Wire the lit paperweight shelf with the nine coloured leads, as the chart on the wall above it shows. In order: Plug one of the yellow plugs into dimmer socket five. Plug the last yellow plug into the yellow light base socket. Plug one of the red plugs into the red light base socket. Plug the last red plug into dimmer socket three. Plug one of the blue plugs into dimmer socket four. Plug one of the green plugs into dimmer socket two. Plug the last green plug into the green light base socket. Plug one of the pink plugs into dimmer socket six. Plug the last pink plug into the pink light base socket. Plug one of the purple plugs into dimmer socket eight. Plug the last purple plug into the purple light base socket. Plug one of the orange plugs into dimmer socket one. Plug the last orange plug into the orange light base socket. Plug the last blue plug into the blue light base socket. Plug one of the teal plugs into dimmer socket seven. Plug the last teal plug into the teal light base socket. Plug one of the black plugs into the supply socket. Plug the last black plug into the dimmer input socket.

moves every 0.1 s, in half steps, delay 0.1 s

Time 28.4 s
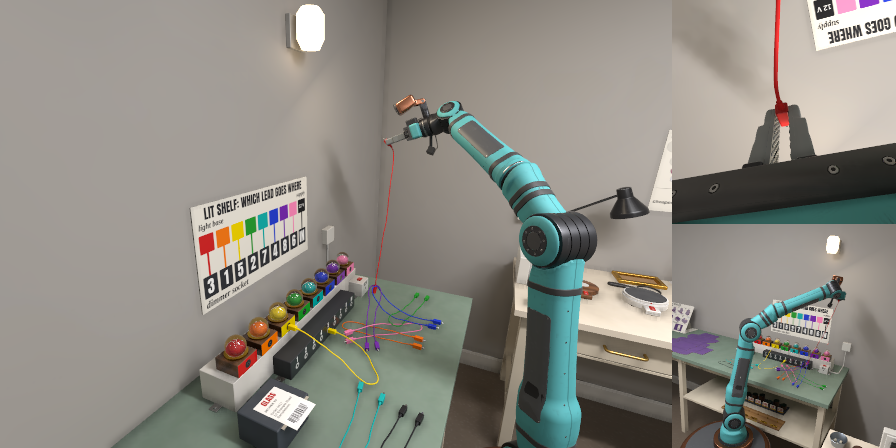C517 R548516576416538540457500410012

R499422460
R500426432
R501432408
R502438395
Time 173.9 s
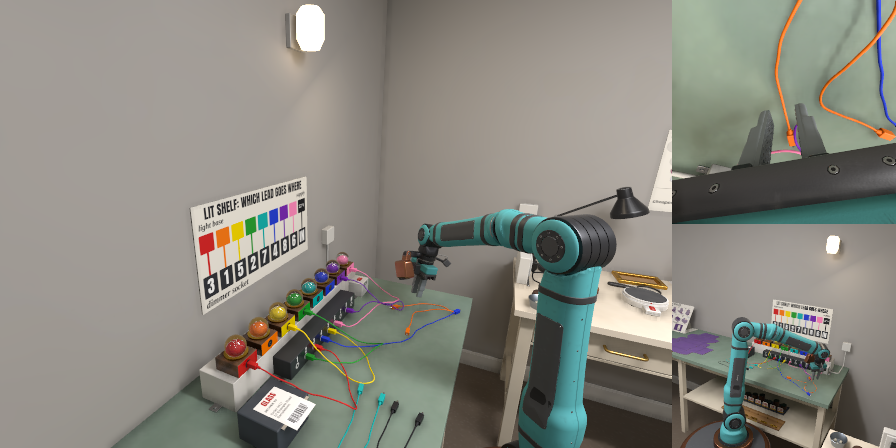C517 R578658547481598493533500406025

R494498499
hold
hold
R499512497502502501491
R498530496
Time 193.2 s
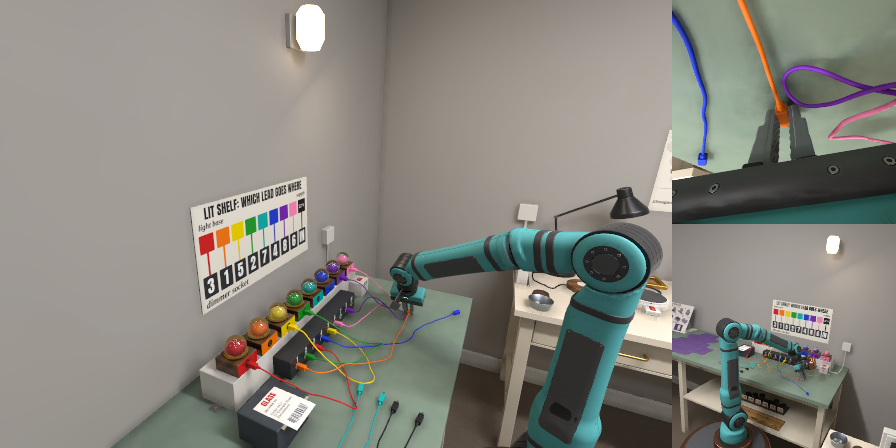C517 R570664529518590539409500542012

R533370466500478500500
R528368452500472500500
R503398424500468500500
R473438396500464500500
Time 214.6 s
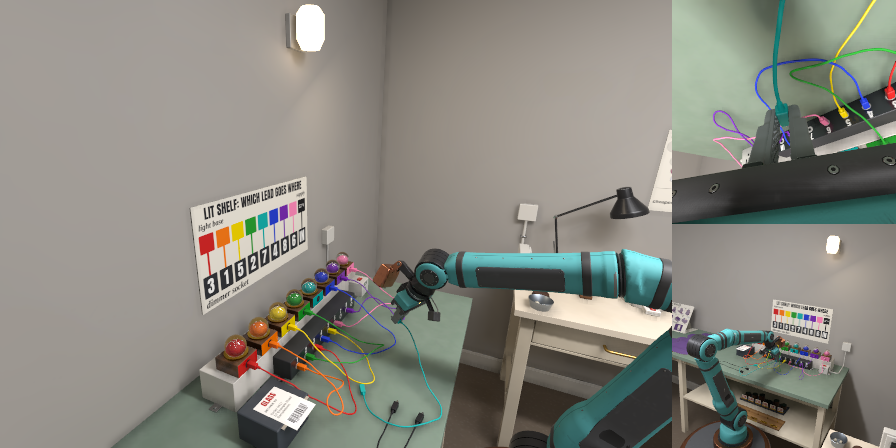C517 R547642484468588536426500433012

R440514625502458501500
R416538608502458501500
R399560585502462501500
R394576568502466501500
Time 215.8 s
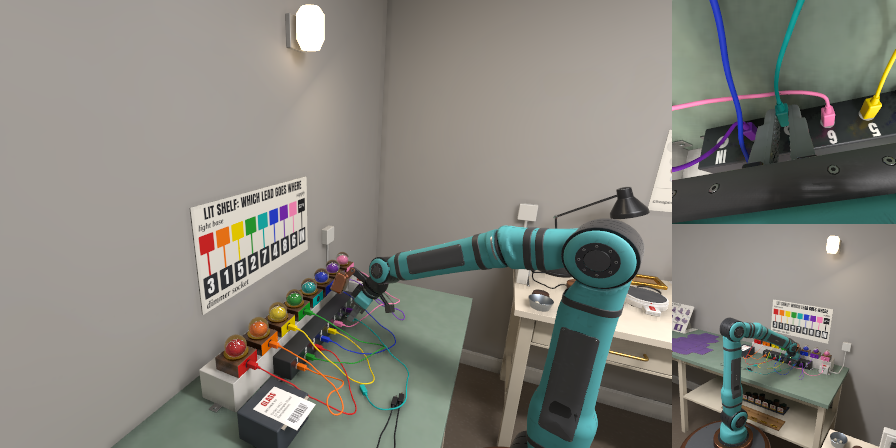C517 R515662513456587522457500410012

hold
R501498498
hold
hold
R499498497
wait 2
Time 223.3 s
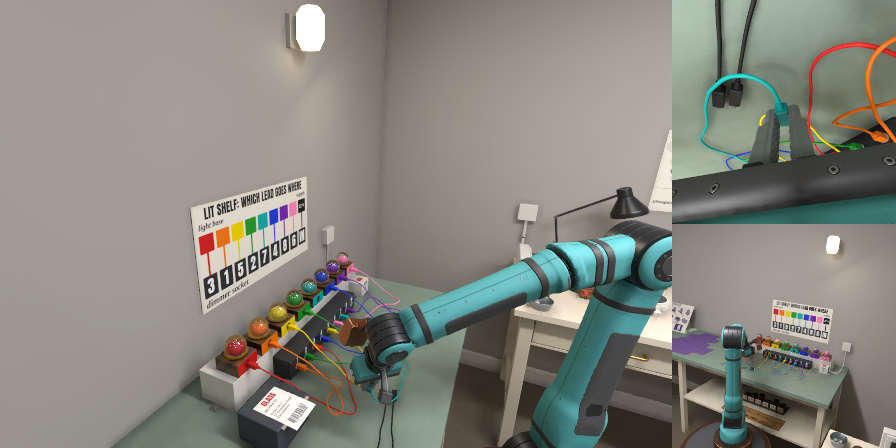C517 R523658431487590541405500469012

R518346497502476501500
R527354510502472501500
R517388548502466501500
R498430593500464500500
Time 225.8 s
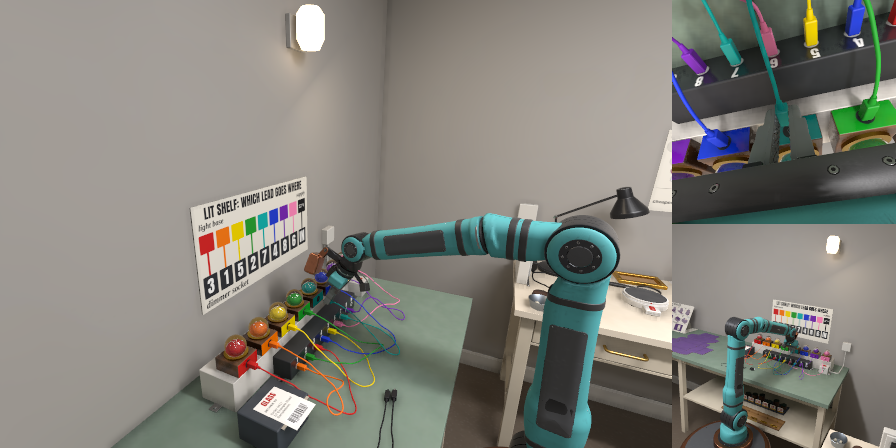C517 R496644508459589520456501410012

R484500507499500497500
R484500507
R484498507
R484498507
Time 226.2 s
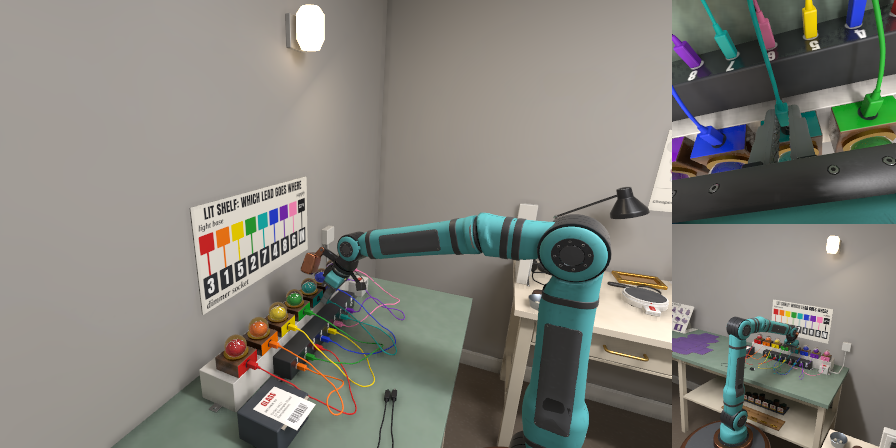C517 R493644510461590520456501410012

R483496508
R481500512
R485500509
R489500507501500503500
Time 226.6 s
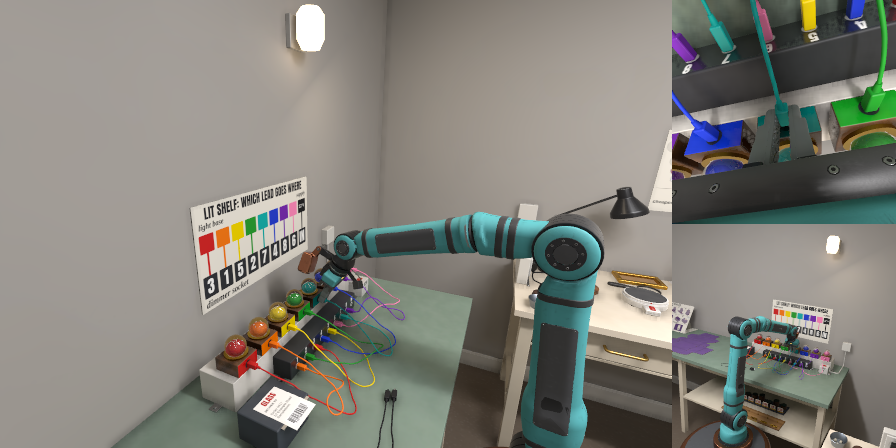C517 R491644511461590519457501410012

hold
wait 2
R499498502501500503510
R503496499502500501511
hold
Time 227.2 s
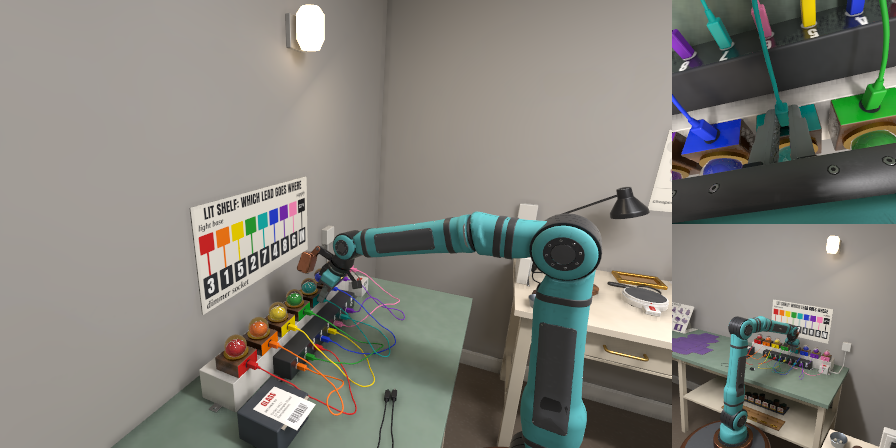C517 R490644511461590519457500410018

R509494496
R524486489
R543474477499504502500
R570464452499516502500
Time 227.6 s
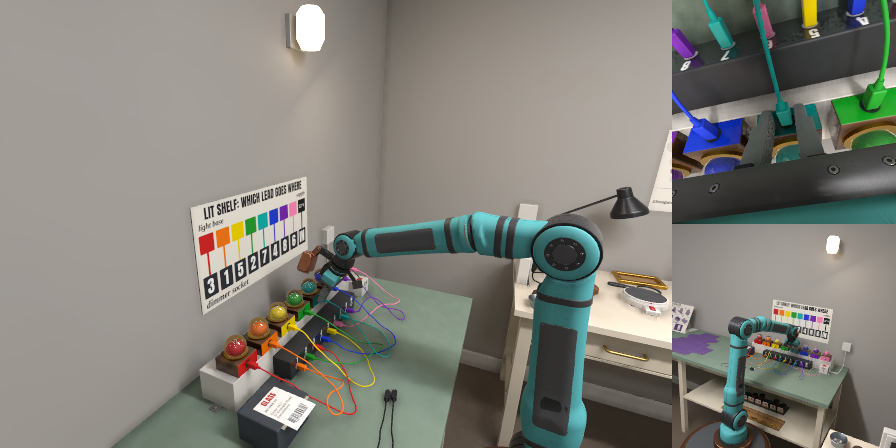C517 R491643511461590519457501410023

R592462425501532503507
R601476396502550501500
R596496376502564501500
R583514368502572501500
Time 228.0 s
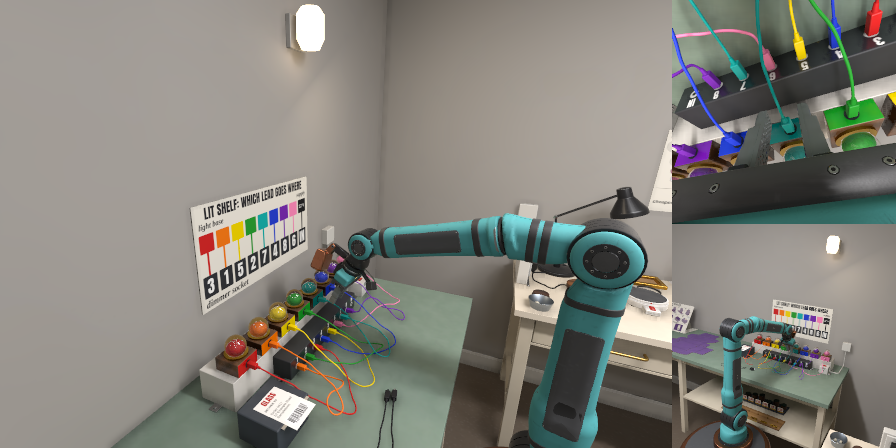C517 R504638500463590525444500417030

R572524370503576502500
R564530372503578502500
R562532371503580502500
R564532368502582501500
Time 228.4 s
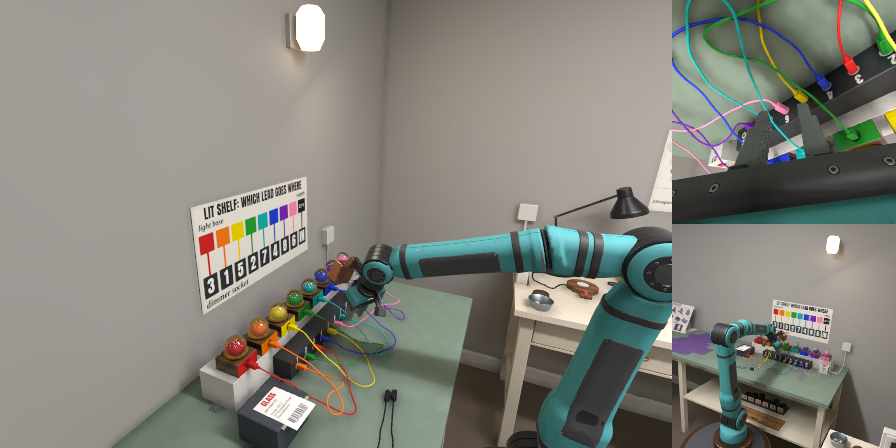C517 R517642478476589539415500448030

R567534360502584501500
R569536357503582499500
R568538354503576499500
R564538363501566498500
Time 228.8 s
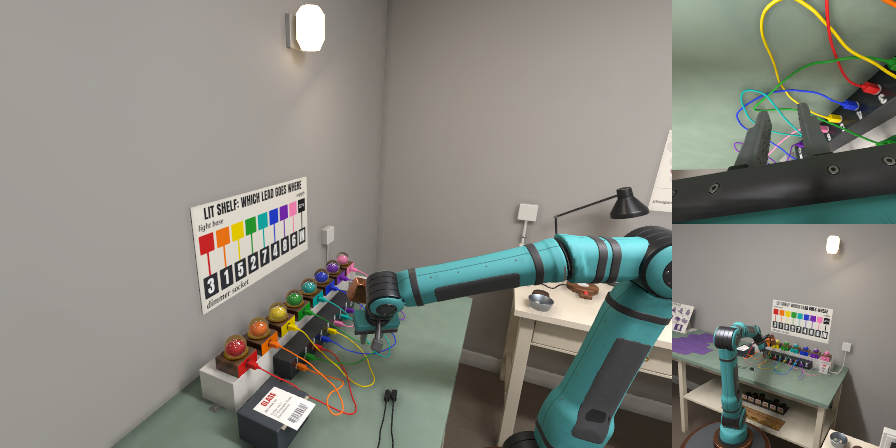C517 R529648453498588548400499498030

R558538378499550497500
R546538404498534496500
R532534435
R520530461
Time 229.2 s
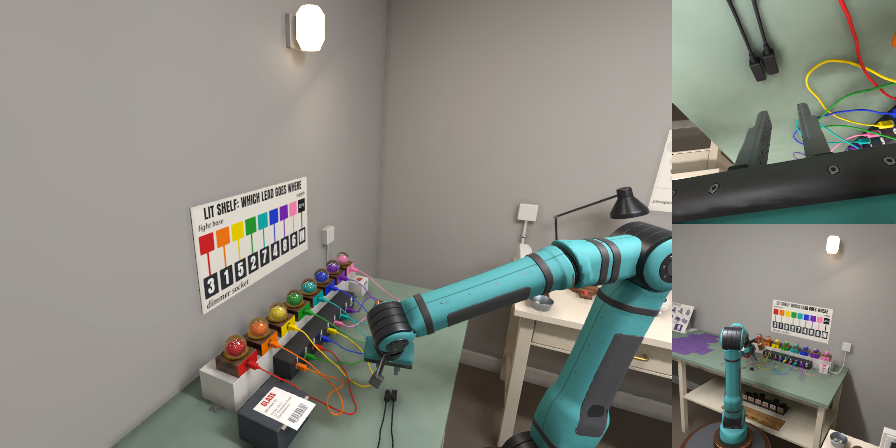C517 R538654434511587548403499525030

R510520480
hold
hold
hold
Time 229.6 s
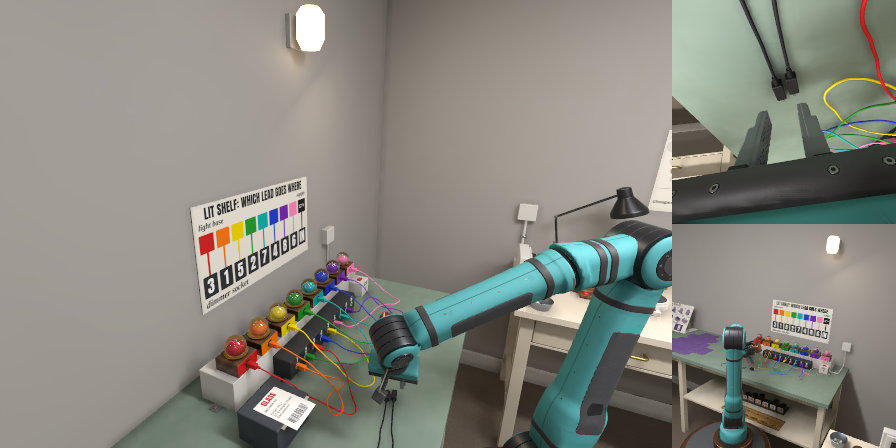C517 R540658431513587547404500527030

R501498498
R501498498500500500483
R500506488496498502500
R502518475491496504500
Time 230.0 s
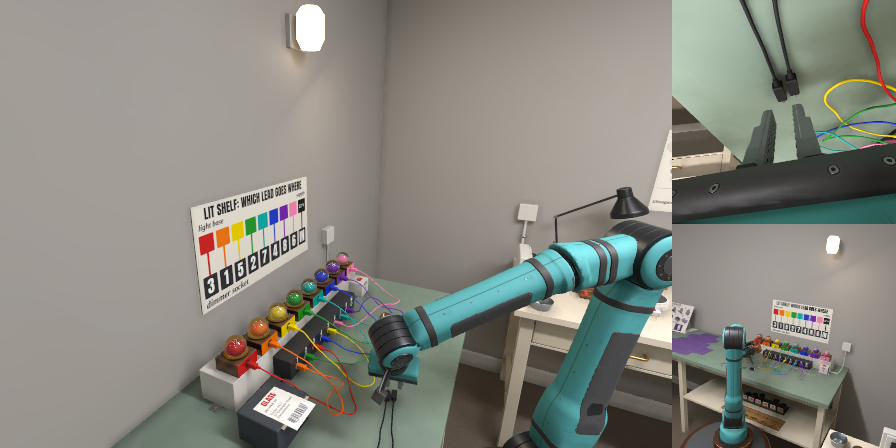C517 R540658431513587547404500527013

R501532468488496504500
R501542468486494503500
R500544477
R500538486
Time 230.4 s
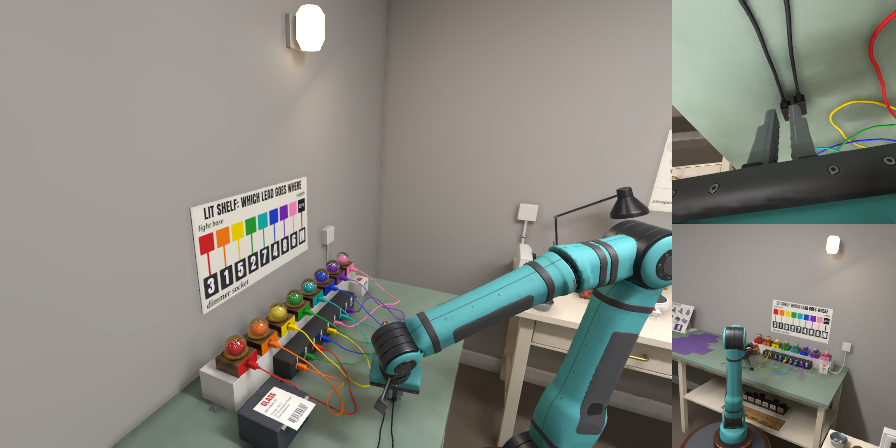C517 R540664426511590541403500524013

R501526494
R502512497499500502500
hold
hold
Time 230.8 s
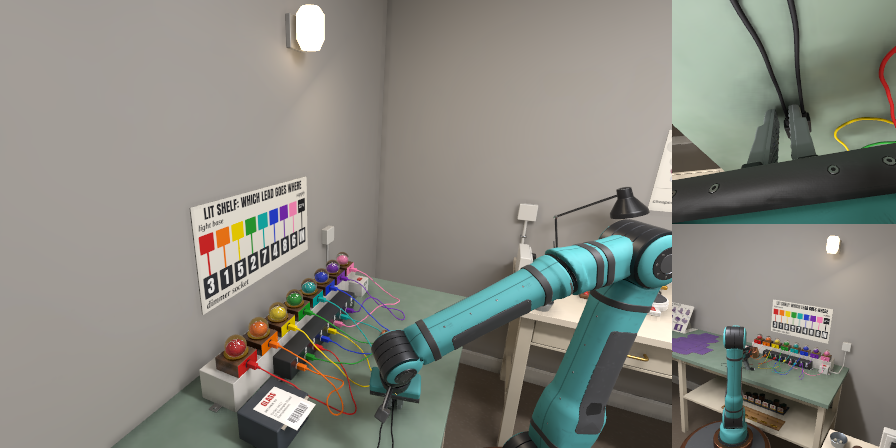C517 R540668425510591540403500524013

hold
R500498500500500500487
hold
hold
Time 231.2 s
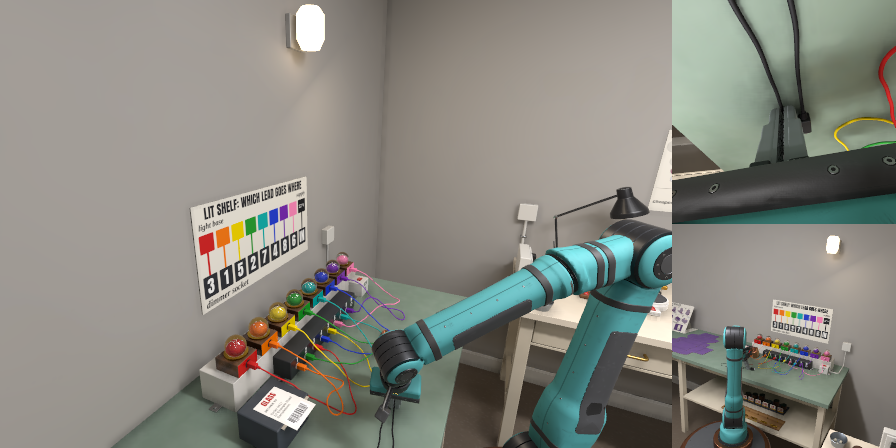C517 R539668425510591540403500524002

hold
R506498499
R511496497
R518494495
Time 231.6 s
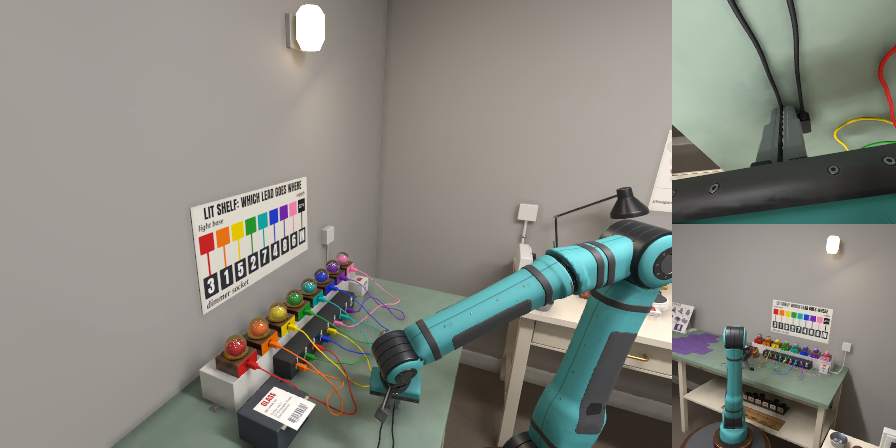C517 R540668425510591540403500524002

R525494494
R528498494
R526502493
R520504494500500500518
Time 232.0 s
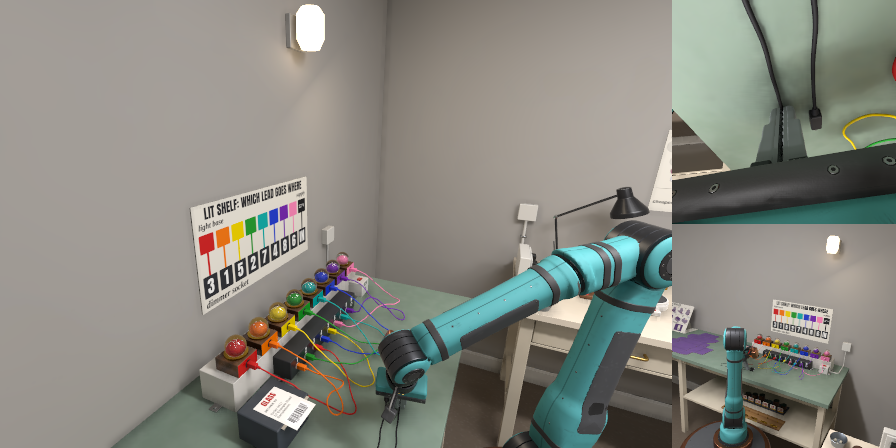C517 R543667424510591540403500524002

R514502497
hold
hold
R501494498500500500510
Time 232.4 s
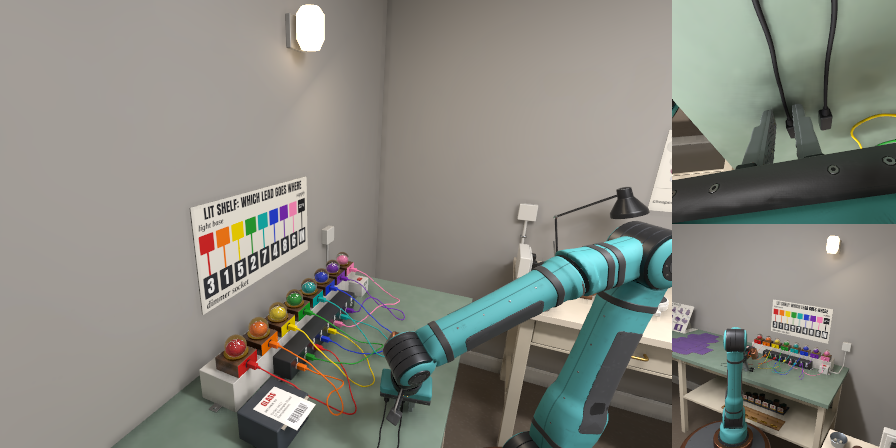C517 R545668423510591540403500524020

R501482498
R502468504
R504454512506500499500
R508450521508500498500
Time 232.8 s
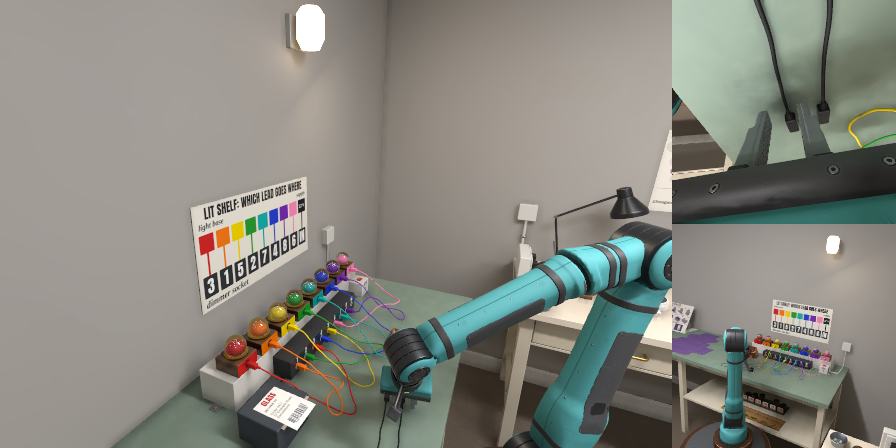C517 R545664424510591541403500523030

R509456527511500497500
R507466526511500497500
R505480518
hold
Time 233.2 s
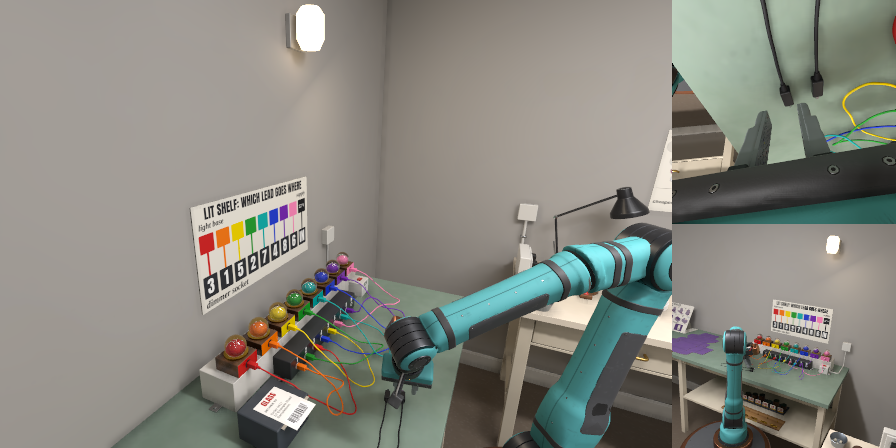C517 R546658428511588545403500523030

R503496502503500499500
hold
hold
R500512504
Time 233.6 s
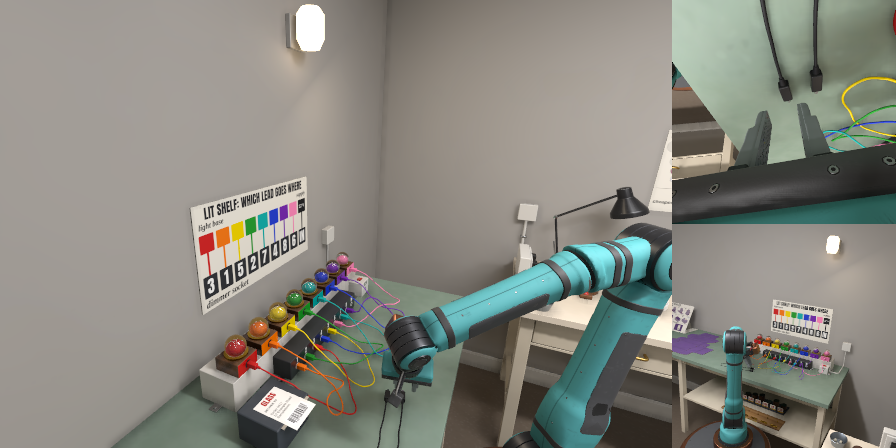C517 R546658428511588546403500523030

R498526511
R497540512500498500500
R498546511
R499540506
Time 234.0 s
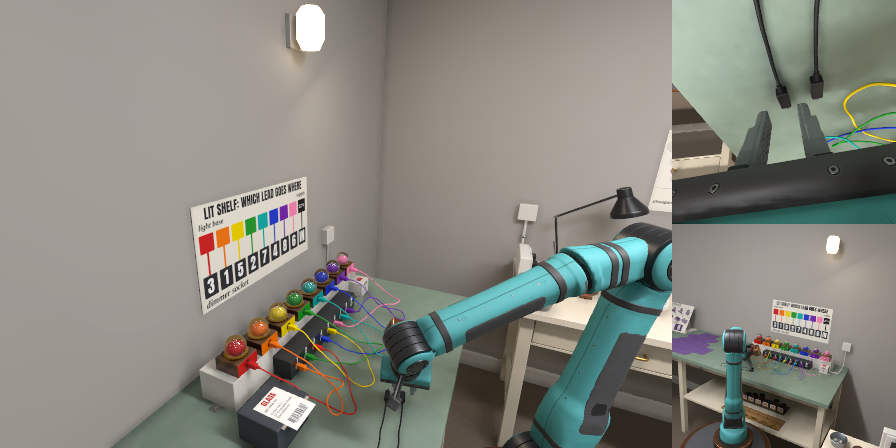C517 R546663430511588547403500523030

R501532503
hold
hold
hold
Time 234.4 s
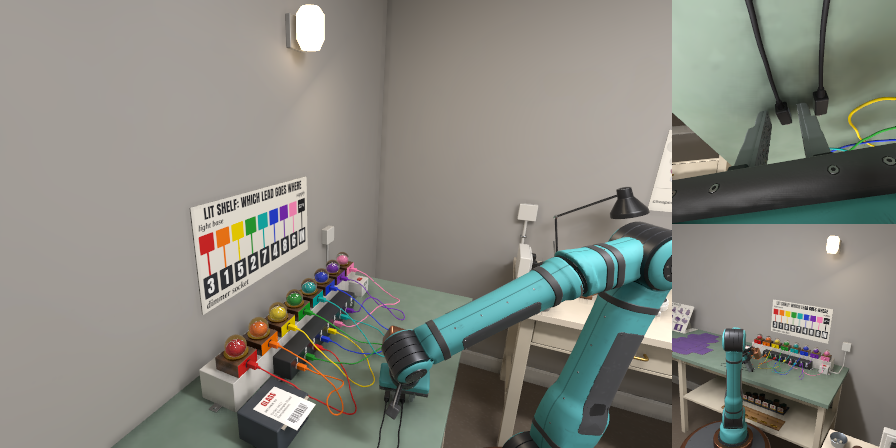C517 R546668431511588547403500523030

R501500498500500500470
hold
hold
hold
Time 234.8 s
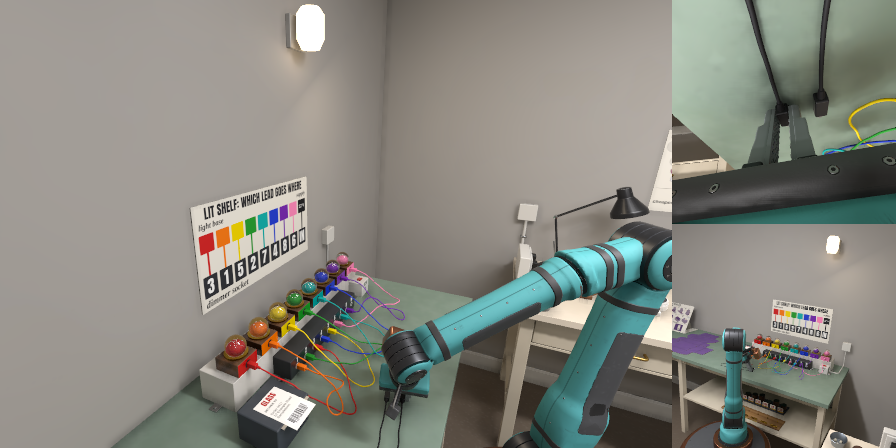C517 R546668431511588547403500523012

R502498501
hold
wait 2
R503476499
R505450503
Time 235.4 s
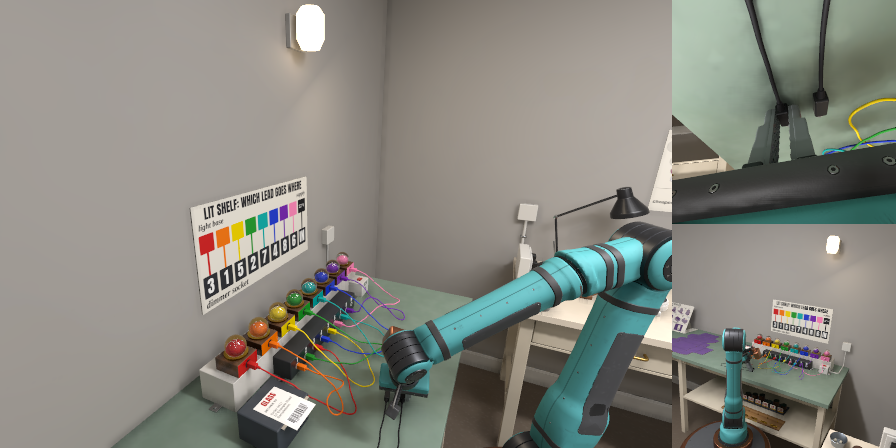C517 R546667431511588547403500523012

R509416515499494502500
R518394532500488500500
R533394561500480500500
R546410588502476501500
